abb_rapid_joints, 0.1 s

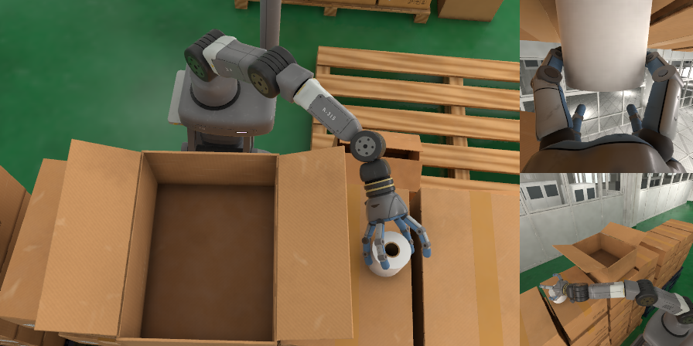R joints -50 48 45 -56 33 17, 541 464 1340, 87 34 -35, -3 75 66, 112, tips 0 -67 123, 60 0 123, 0 59 123, -60 0 123. Torso joints 374. Camera 844 215 2361, -41 -4 -91, -10 99 0
MoveAbsJ [-50.1,48.3,44.8,-56.0,32.9,17.3], vmax, fine, tool0;
g_MoveTo 112.3;
Set_thumb [0.0,-66.8,123.3];
Set_index [59.8,0.0,123.0];
Set_middle [0.0,58.9,123.1];
Set_ring [-59.9,0.0,123.2];
Set_torso [374.0];

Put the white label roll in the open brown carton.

MoveAbsJ [-50.1,48.2,44.8,-56.2,32.7,17.5], vmax, fine, tool0;
g_MoveTo 93.8;
Set_thumb [0.0,-58.8,123.3];
Set_index [62.3,0.0,123.2];
Set_middle [0.0,47.0,123.1];
Set_ring [-48.2,0.0,123.2];
